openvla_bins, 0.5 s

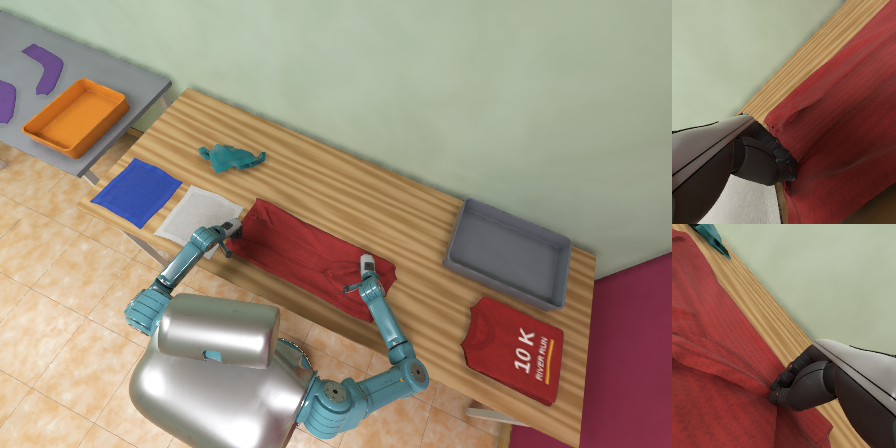R 106 170 1336, -6 24 97, 12 -96 24, 0, tips 15 38 125, 22 50 126, 4 49 125. L -396 44 1359, -4 37 93, -44 83 -35, 0, tips 13 -39 125, 21 -50 125, 2 -50 126. Base. Camera 1296, 8 -44 -90

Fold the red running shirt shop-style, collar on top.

128 129 127 128 128 128 0 127 125 130 128 131 129 128 130 128 127 130 128 128 128 128 1 128 131 130 128 125 129 128 126 129 128 128 128
